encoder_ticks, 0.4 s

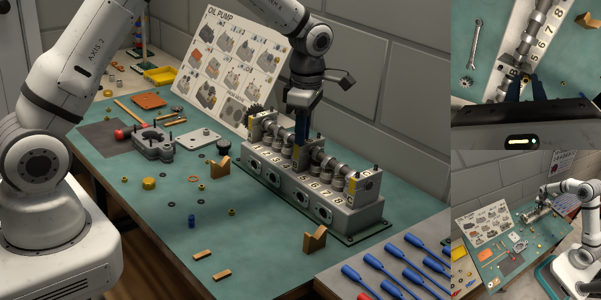R joints 7 31 97 0 52 -128, 611 -69 154, 0 0 -100, -86 -52 0, 20. Torso joints 483. Base. Camera -135 -857 709, 50 72 -48, 83 -56 1
2129,2402,3150,2046,2637,591,20,483,0,0,2048

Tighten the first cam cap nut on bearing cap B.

2131,2404,3149,2054,2637,297,8,483,0,0,2048
